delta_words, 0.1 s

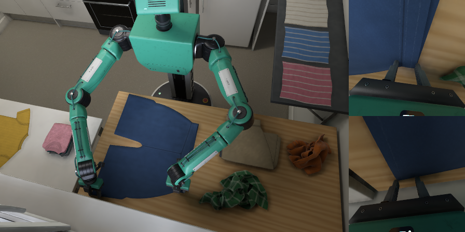R -533 1186 134, -11 88 -47, 97 0 -23, 42. L -88 1184 154, -4 98 -17, 97 0 -24, 42. Base. Camera 1984, -9 90 43, 100 9 0

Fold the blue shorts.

R down 4 near 1 tipaway 0 L down 4 near 1 B500500500
